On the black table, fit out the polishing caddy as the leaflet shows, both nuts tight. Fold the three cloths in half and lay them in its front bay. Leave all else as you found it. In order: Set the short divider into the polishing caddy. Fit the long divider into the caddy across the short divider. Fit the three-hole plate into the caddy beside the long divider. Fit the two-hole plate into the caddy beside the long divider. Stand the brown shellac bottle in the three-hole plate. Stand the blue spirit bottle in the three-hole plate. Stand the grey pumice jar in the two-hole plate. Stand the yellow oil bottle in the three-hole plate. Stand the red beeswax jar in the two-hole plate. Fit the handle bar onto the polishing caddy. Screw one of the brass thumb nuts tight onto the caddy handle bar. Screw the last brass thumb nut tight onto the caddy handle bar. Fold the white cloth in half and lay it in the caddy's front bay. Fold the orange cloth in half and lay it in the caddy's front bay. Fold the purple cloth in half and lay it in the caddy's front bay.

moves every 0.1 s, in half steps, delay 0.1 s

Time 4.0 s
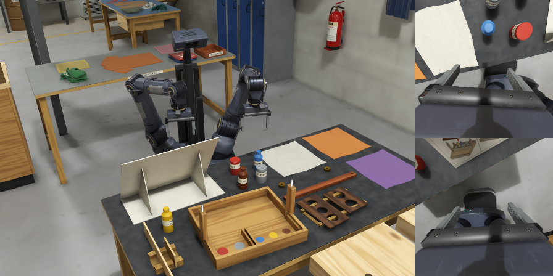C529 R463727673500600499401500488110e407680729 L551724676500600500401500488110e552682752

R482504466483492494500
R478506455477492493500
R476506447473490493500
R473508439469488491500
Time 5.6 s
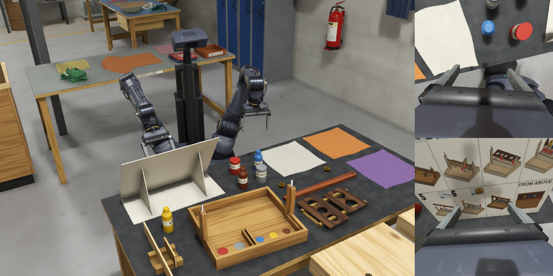C529 R444732629532568434410501457110e396681739 L551724676500600500401500488110e552682752

R496500493495498499500
hold
hold
hold
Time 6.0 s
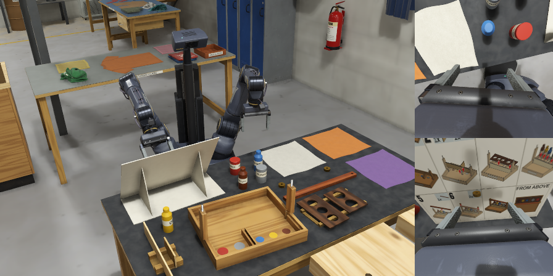C529 R443732627533567433410500456110e396681739 L551724676500600500401500488110e552682752

hold
hold
R499498503
R500496504
hold
R499498503
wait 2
R500496500
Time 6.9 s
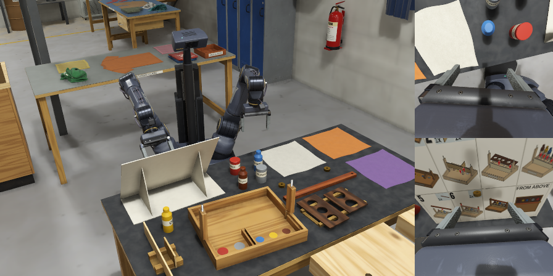C529 R443732628533567433410500456110e396681740 L551724676500600500401500488110e552682752

R503490498
R505480492
R508468486
R511456479
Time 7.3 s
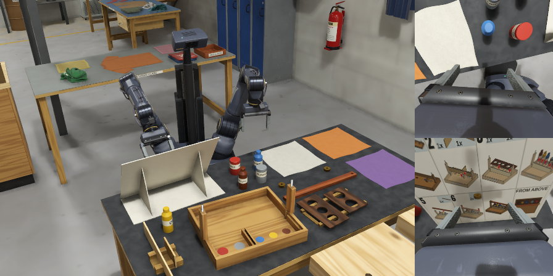C529 R444729626533567433410500456110e396681739 L551724676500600500401500488110e552682752

R516442472
R517432466
R520426463
R518424464
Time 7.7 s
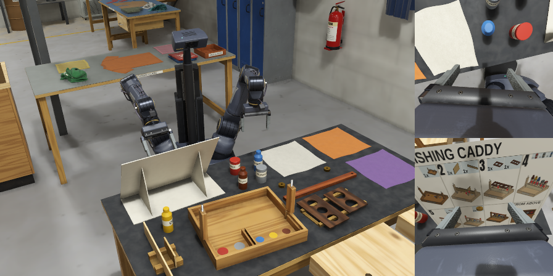C529 R448715619533567433410500456110e400682731 L551724676500600500401500488110e552682752

R516430465
R515440470
R512452477
R507464484
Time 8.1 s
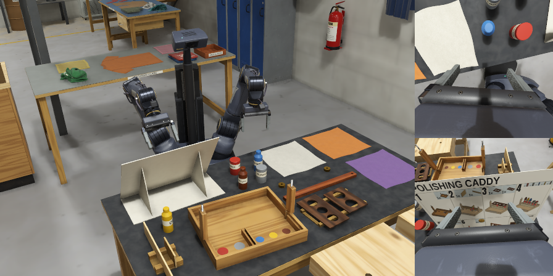C529 R451703612533567433410500456110e405683722 L551724675500600500401500488110e552682752

R506476490
R502488496
hold
R499498503
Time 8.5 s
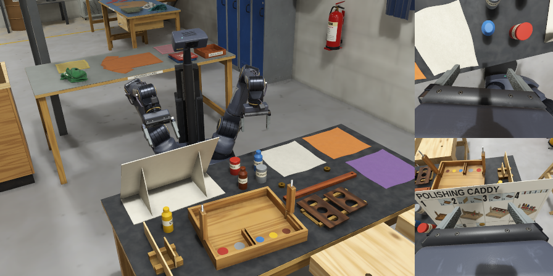C529 R452700610533567433410500456110e406683720 L551724676500600500401500488110e552682752

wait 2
R499496503 L498498501
R499490503e503492498 L498490501e499492498
R499480503e503482498 L498482501e499482498
R499472503e501472497 L499474503e500472500
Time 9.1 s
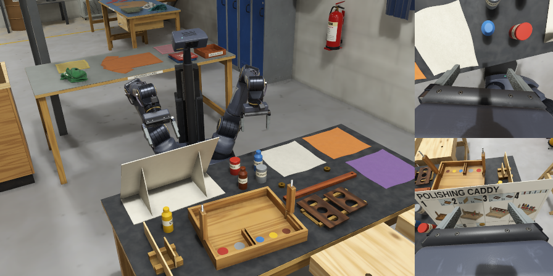C529 R452698610533567433410500456110e407681720 L551723675500600500401500488110e552680752

R498466501e501466497 L499466503e502466499
R498458501e501460497 L501456502e502460499
R501450502e502458496 L501450502e501456497
R499444503e503458493 L498444501e500456496
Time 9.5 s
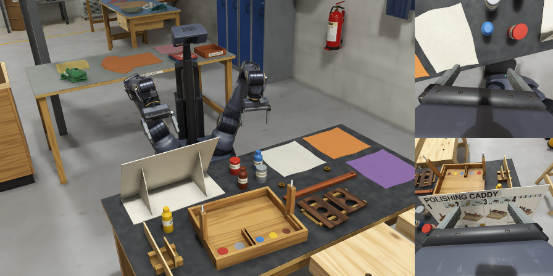C529 R452690610533567433410500456110e407673720 L552715675500600500401500488110e552672752

R499450503e502458496 L498450501e498458497
R499456503e501458497 L498456501e499458498
R501460502e501460497 L499460503e500460500
R498456501e501458497 L499456503e500458500
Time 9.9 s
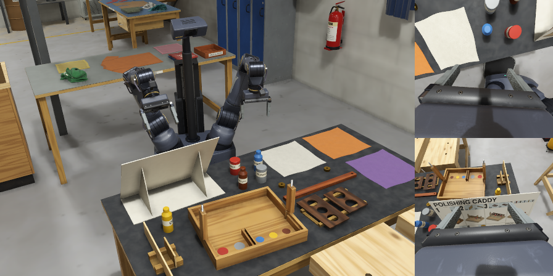C529 R452680610533567433410500456110e407665720 L551705675500600500401500488110e552663751

R499456503e502458499 L501456502e500458500
R499458503e502458499 L499458503e500458500
R499460503e502460499 L499460503e500460500
R499460503e501460497 L499460503e500460500
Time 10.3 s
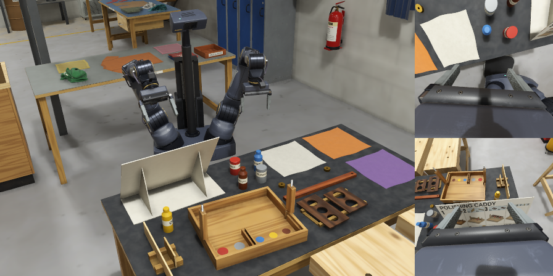C529 R452672610533567433410500456110e407658720 L551697675500600500401500488110e552657752

R499460503e499460498 L498460501e502460499
R498456501e501458497 L498456501e501458497
R498456501e501458497 L501458502e499458498
R499458503e501458497 L499458503e500458500
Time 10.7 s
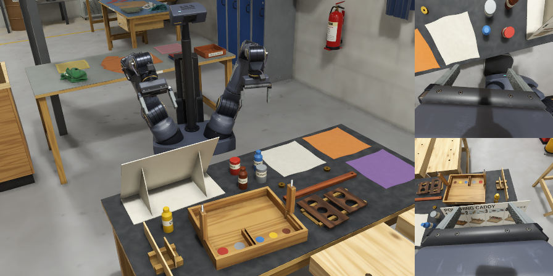C529 R452664610533567433410500456110e407649720 L551689675500600500401500488110e552648752

R499456503e501458497 L499456503e500458500
R499456503e502458499 L499456503e499458498
R499458503e502458499 L499458503e499458498
R499458503e501458497 L499458503e501458497
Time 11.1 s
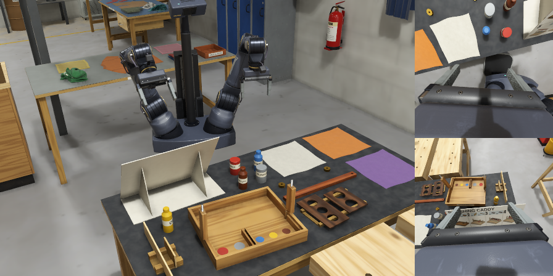C529 R452654610533567433410500456110e407638720 L551679675500600500401500488110e552637752

R499454503e501458497 L499456503e501458497
R499458503e501458497 L499458503e500458500
R499456503e501458497 L499456503e499458498
R499456503e501458497 L498456501e501458497
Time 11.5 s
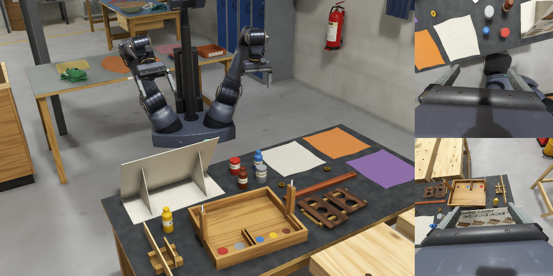C529 R452645610533567433410500456110e407629720 L551670676500600500401500488110e552628752

R499458503e501458497 L498458501e501458497
R499460503e502458499 L501460502e499458498
R499454503e502458499 L501456502e499458498
R499454503e501458497 L499454503e502458499
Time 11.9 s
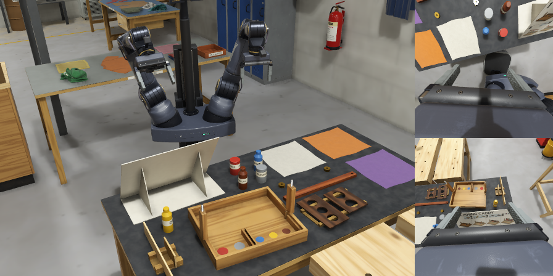C529 R452638610533567433410500456110e407623720 L551662675500600500401500488110e552622752

R499460503e501458497 L499458503e502458499
R499460503e499456498 L499460503e500456500
R499464503e498456501 L499466503e499456503
R498472504e498464501 L499474503e501464502
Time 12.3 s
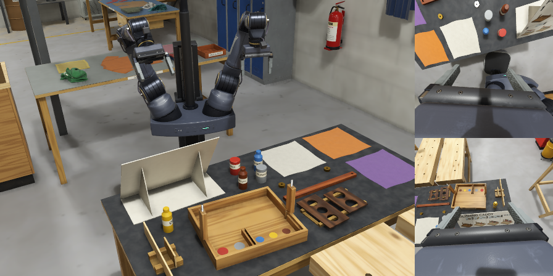C529 R452628610533567433410500456110e407611720 L551653675500600500401500488110e552610752

R499482503e500478500 L499482503e500478500
L499490503
hold
R499496503
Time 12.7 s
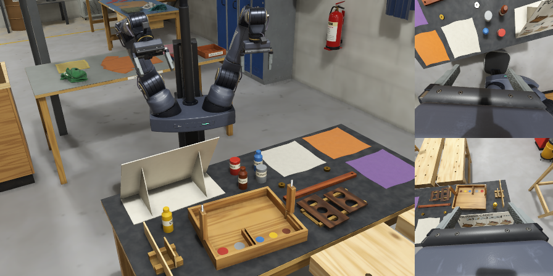C529 R452625610533567433410500456110e407608720 L551650675500600500401500488110e552607752

hold
hold
hold
B501499504
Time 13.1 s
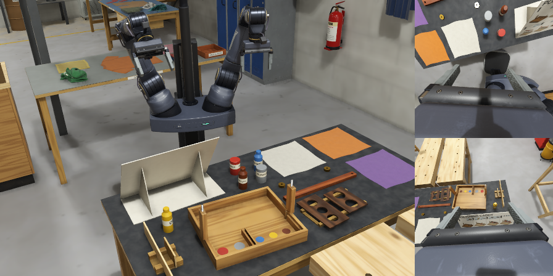C529 R452625610533567433410500456110e407609720 L551650675500600500401500488110e552608752

B502496512
B504492522
B505487532
B507484541
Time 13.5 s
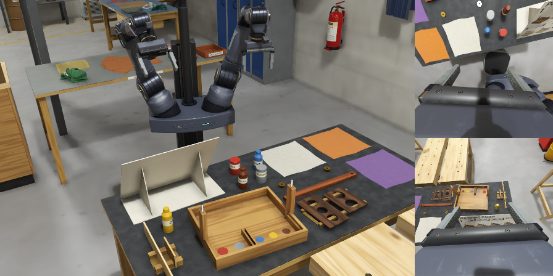C529 R458625608537567435413500451110e407609715 L554650678500600500402500482110e550608755

B509481550
B511479557
B513476565
B514473572
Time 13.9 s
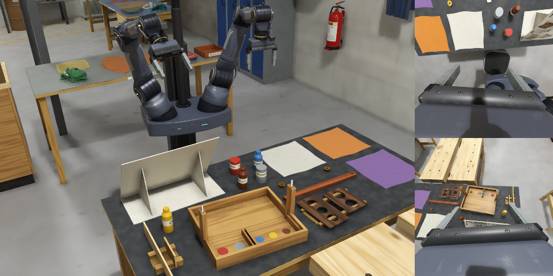C529 R477625602547567442422500437110e408609699 L560650687500600500406500466110e543608762

B515472576
B515471579
B516470583
B516470583
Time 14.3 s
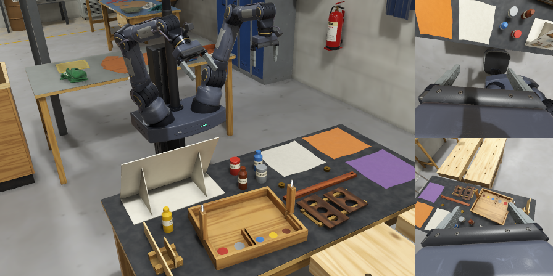C529 R503625599559567454438500421110e415609678 L565650701500600500416500446110e531608770

B517469584
B516470581
B515471578
B514472576
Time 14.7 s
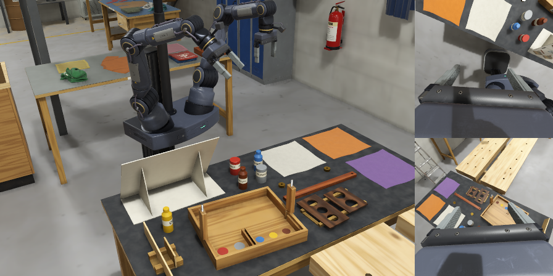C529 R528625602567567468456500410110e423609663 L567650715500600500429500429110e521608775

B513474570
B512476565
B511479557
B509483548
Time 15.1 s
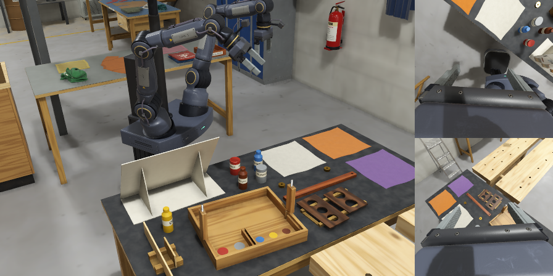C529 R553625611572567483477500403110e439609645 L565650729500600500447500415110e506608778

B507486539
B505489529
B504492519
B502496510
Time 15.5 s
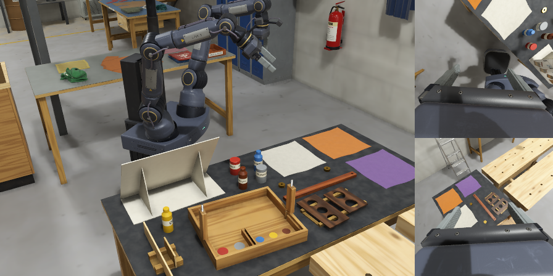C529 R562625616574567490486500401110e446608640 L564650735500600500455500411110e501607778

hold
B500500502
B500499503
B501498505
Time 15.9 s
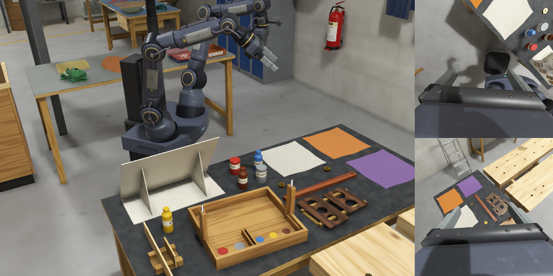C529 R563625617574567491487500401110e447608639 L564650736500600500455500410110e500608778

B501497507
B502496509
B502496510
B502496512
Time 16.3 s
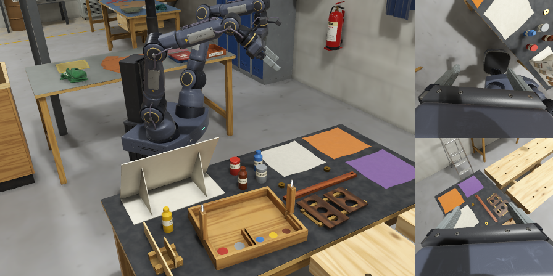C529 R566625618574567492490500401110e449609638 L564650737500600500458500409110e499608778

B502495513
B502494514
B503494515
B503494516
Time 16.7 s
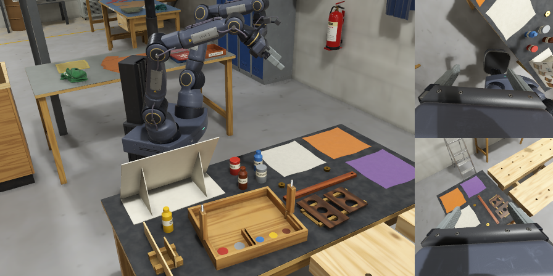C529 R570625621574567495494500400110e452609636 L563650740500600500461500408110e496608778

B503494517
B503494517
B503493518
B503493518
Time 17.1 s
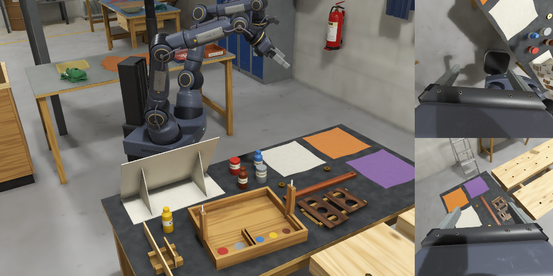C529 R574625624574567499498500400110e455609634 L562650743500600500466500406110e494608777

B503493518
B503493518
B503493518
B503494517
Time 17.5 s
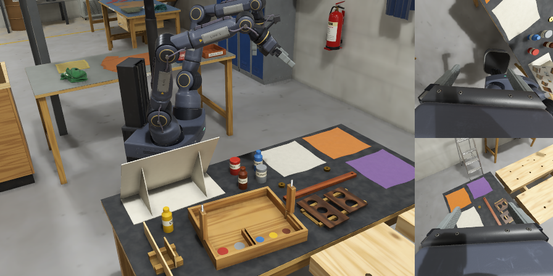C529 R580625628574567503504500400110e461609631 L560650746500600500471500404110e490608777

B503494516
B503494516
B503494515
B502495513
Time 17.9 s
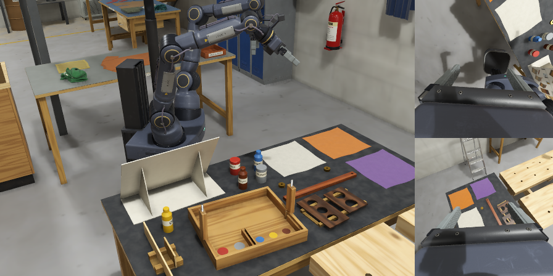C529 R584625632574567507509500400110e465609629 L559650749500600500476500403110e487608776

B502496512
B502496512
B502496510
B501496508
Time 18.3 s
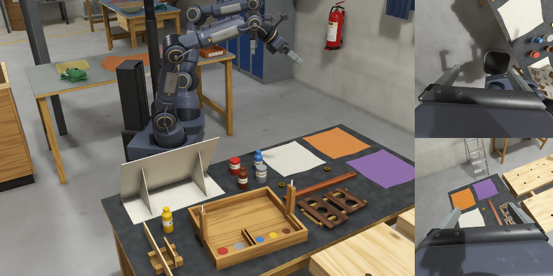C529 R587625635574567509512500401110e468609628 L558650751500600500479500402110e485608776

B501498506
B501498505
B501499504
hold
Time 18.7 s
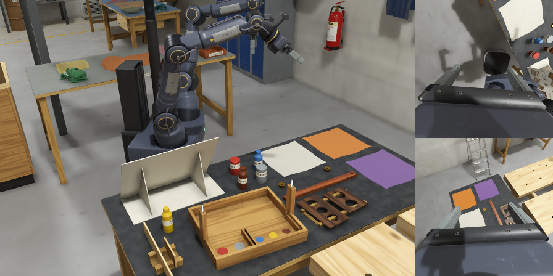C529 R588625636574567510514500401110e469609628 L557650751500600500481500402110e484608775

hold
hold
B500499502
B500499503
B501498504
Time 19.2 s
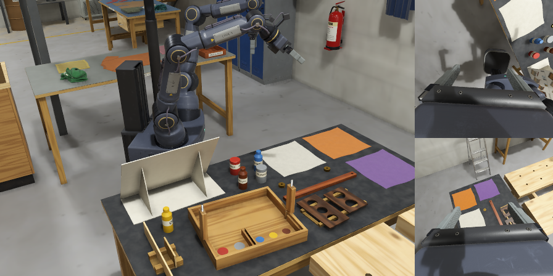C529 R588625637574567511514500401110e470609628 L557650752500600500481500402110e484608775

B501498504
B501498505
B501498506
B501498506
